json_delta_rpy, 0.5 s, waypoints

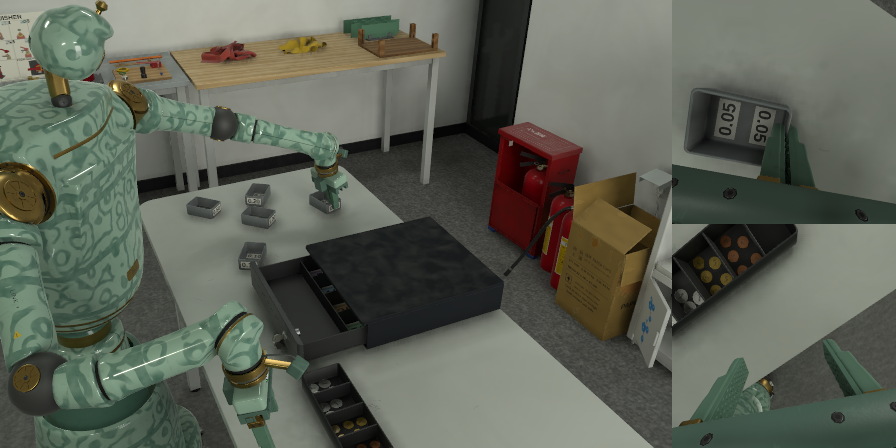R 539 -382 887, 21 3 -98, 16 -99 0, 80. L 530 580 778, 13 16 -98, 75 -66 -1, 2. Base. Camera 734 -1100 1713, -10 85 -51, 99 12 0

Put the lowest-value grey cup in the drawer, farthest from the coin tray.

{"right": {"position": {"x": 0.0, "y": 0.1, "z": 0.0}}, "left": {"position": {"x": -1.7, "y": -16.1, "z": 82.3}, "rotation": {"roll": -0.5, "pitch": 0.3, "yaw": -4.1}, "grip": 0.00}, "base": {"forward": 0.1, "left": 0.2, "turn_left": 0.0}}
